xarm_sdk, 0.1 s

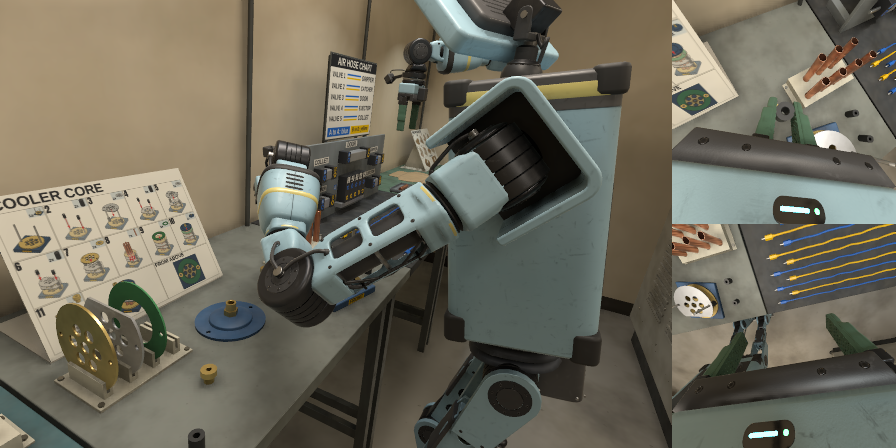R 339 -369 405, 0 0 -100, 0 -100 0, 110. L 516 67 193, 50 -44 -75, -66 -75 0, 20. Base. Camera -27 836 493, 41 -85 -32, -89 -46 9
right.set_servo_cartesian([339.4, -368.7, 405.3, 180.0, -0.1, -0.1])
right.set_gripper_position(850)
left.set_servo_cartesian([516.1, 66.9, 193.1, -179.6, -41.7, -41.9])
left.set_gripper_position(157)
base.move(0.0, 0.0, 0.0)

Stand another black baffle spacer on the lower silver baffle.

right.set_servo_cartesian([339.2, -368.7, 405.4, 179.9, -0.1, -0.1])
left.set_servo_cartesian([480.5, 39.7, 212.1, -179.6, -41.7, -51.4])
left.set_gripper_position(88)
base.move(-0.3, 0.1, 0.0)
